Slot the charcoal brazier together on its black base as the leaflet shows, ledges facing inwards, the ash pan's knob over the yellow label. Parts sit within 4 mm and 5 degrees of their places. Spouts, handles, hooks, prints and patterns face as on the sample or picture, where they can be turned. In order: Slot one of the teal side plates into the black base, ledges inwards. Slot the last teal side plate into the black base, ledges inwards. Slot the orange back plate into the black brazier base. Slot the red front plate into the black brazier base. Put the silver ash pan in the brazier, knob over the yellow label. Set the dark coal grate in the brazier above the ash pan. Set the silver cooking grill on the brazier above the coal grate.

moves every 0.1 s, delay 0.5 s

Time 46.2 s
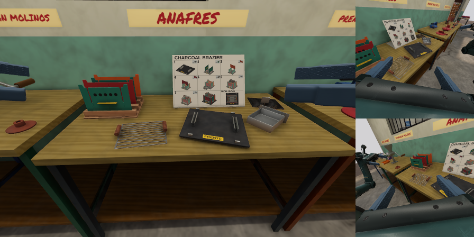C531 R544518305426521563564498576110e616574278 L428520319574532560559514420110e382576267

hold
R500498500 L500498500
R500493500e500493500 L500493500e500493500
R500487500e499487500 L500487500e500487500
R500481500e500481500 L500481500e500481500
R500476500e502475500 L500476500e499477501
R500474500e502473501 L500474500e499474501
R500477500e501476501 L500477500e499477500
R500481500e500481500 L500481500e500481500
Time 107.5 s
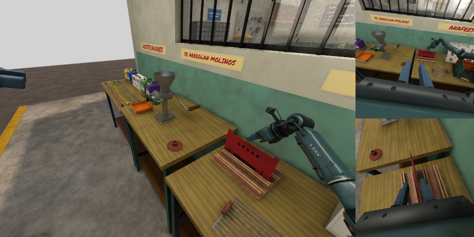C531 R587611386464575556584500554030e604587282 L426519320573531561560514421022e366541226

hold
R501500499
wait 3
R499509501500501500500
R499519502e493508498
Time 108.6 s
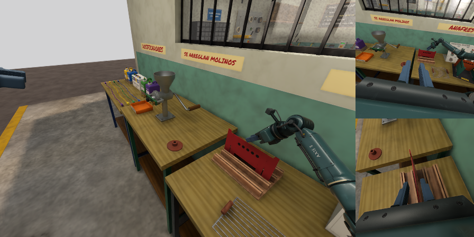C531 R587612386464575556584500554030e604588282 L426519320573531561560514421022e366541226

R500507500
R500503500
hold
R500500500500500499470
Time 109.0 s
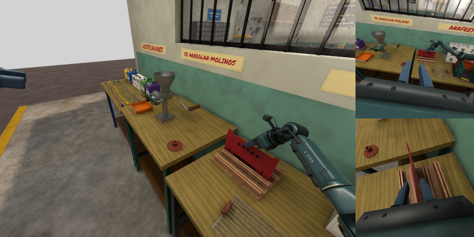C531 R587621386464575556584500554030e601591281 L426519320573531561560514421022e366541226

hold
hold
hold
hold
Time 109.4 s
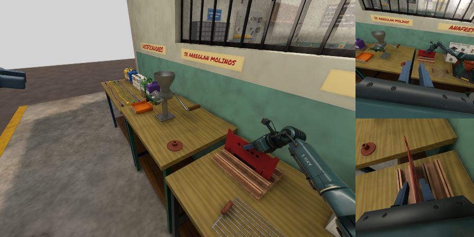C531 R587624386464575556584500554030e601592281 L426519320573531561560514421022e366541226

hold
R500498500
R500488500
R500475500
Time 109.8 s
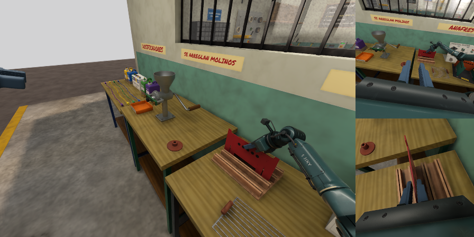C531 R587624386465575556584499554004e601592281 L426519320573531561560514421022e366541226

R500458500
R500448499
R500444500501500501500e505485509
R500445500
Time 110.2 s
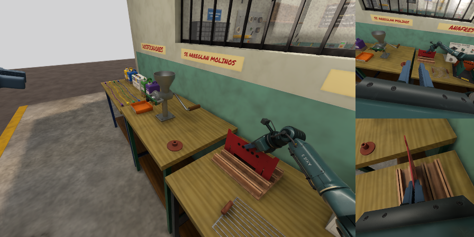C531 R587623386465575556584499554003e601591281 L426519320573531561560514421022e366541225

R499446500
R500446500
R500447500
R500449500
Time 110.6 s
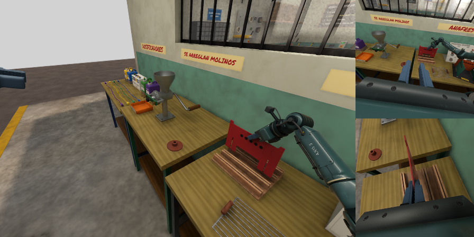C531 R587604386465575556584500554003e604585284 L426519320573531561560514421022e366541226

R500459500
R500469499e496488508
R500481499e496494505
R499488500
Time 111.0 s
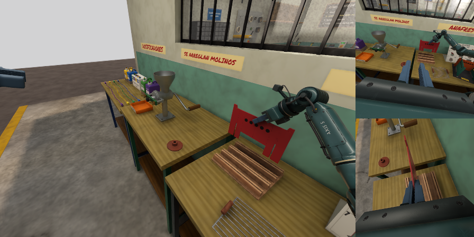C531 R587581386465575556584500554003e605575289 L426519320573531561560514421022e366541226

R500494500
hold
hold
hold
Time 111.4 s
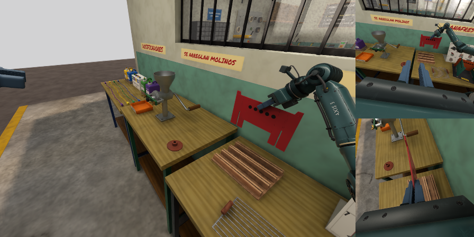C531 R587568386465575556584499554003e604569293 L426519320573531561560514421022e366541226

B498500500
B493500500
B486499500
B479498501
B472498501
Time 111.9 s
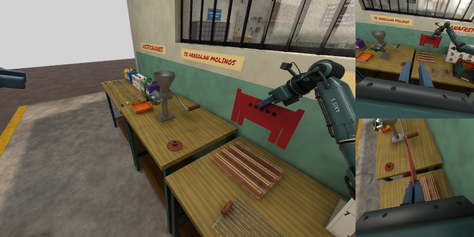C531 R587567386465575556584499554003e604568294 L426519320573531561560514421022e366541225

B465498501
B458497501
B453497502
B447497502
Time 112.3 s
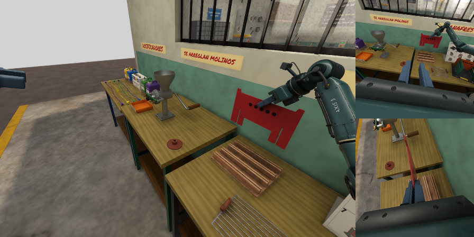C531 R587567386465575556584499554003e604568293 L426519320573531561560514421022e366541225

B443496502
B439496502
B435495502
B433495502
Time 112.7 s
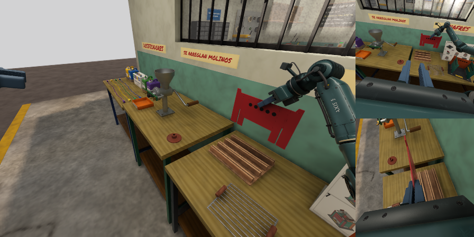C531 R587567386465575556584499554003e604568293 L426519320573531561560514421022e366541225

R500497498 B431495502
B430496502
B428495502
B428495503
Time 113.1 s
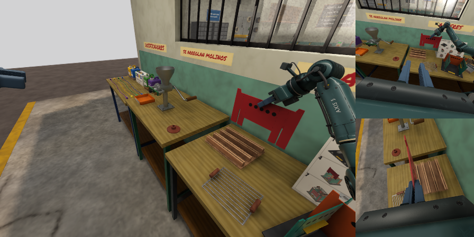C531 R587567386465575556584500554003e604568293 L426519320573531561560514421022e366541225

B431495503
B433495502
B435496502
B438496502
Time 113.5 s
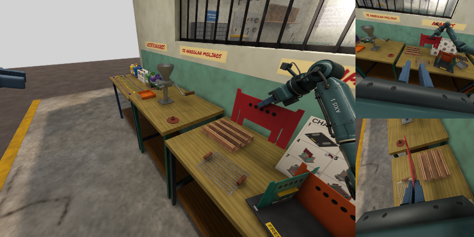C531 R587567386465575556584499554003e604568293 L426519320573531561560514421022e366541225

B440496502
B446496502
B451497502
B457497501
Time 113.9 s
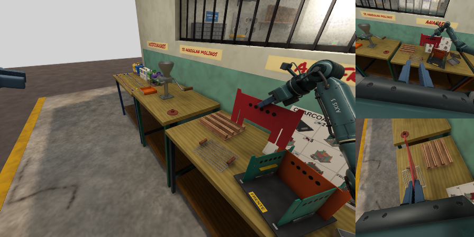C531 R587567386465575556584499554003e604569294 L426519320573531561560514421022e366541225

B463497501
B469498501
B476499501
B483499500
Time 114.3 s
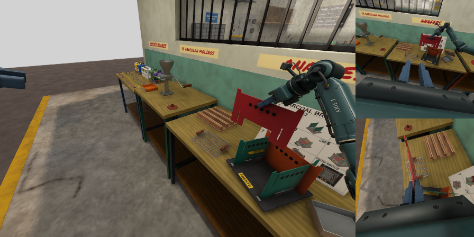C531 R587567386465575556584499554003e604569294 L426519320573531561560514421022e366541226

B490499500
hold
hold
hold
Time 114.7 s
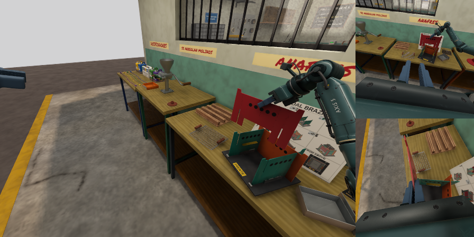C531 R587567386465575556584499554003e604569294 L426519320573531561560514421022e366541226

hold
hold
hold
hold
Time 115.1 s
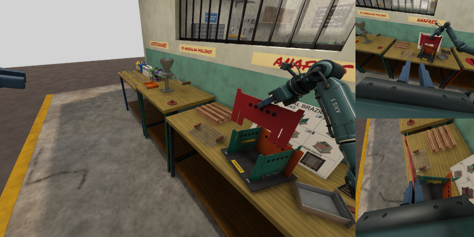C531 R587567386465575556584499554003e604569294 L426519320573531561560514421022e366541225

R501501499500505500500
R502504500500510500500
R502510500500514500500
R502513500500516500500
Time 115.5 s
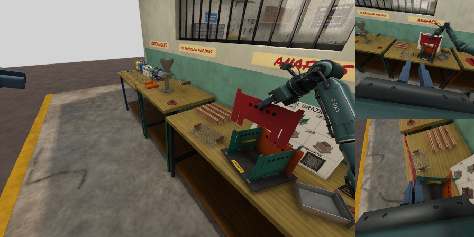C531 R587567386465575556584499554003e604569294 L426519320573531561560514421022e366541226

R502517499500513500500
R501517499500509500500
R501513499500505500500
R500506499
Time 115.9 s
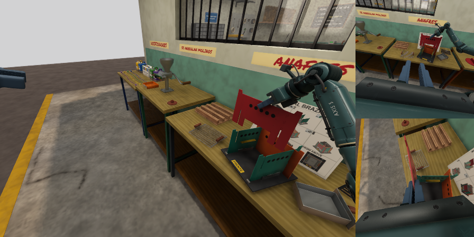C531 R588570387473575561591499541003e605572292 L426519320573531561560514421022e366541226

R500501499
hold
hold
hold
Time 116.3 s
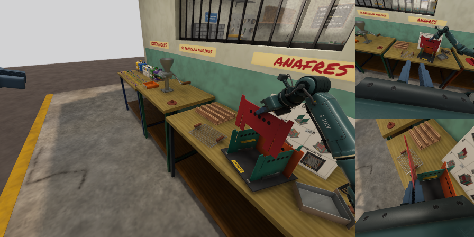C531 R588578387483575564596499527003e605577288 L426519320573531561560514421022e366541225

hold
R499497499
hold
R499497500
R500497500500501500500
R500497499
hold
R500501499
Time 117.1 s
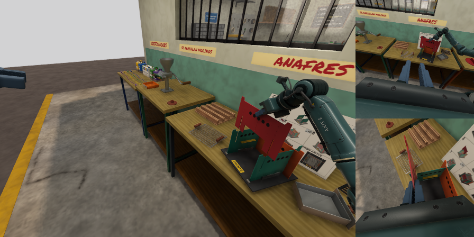C531 R588578387483575564596499527003e605577288 L426519320573531561560514421022e366541225

R501507500501499500500
R501512500
R500514499
R500517499e497511495
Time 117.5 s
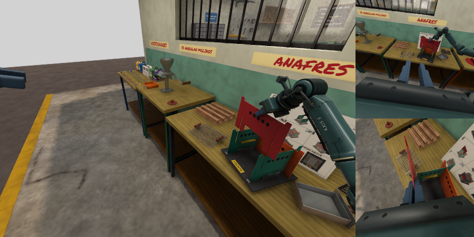C531 R588578387483575564596499526003e605577288 L426519320573531561560514421022e366541225

R500524499
R499530499
R500530499
R500524498
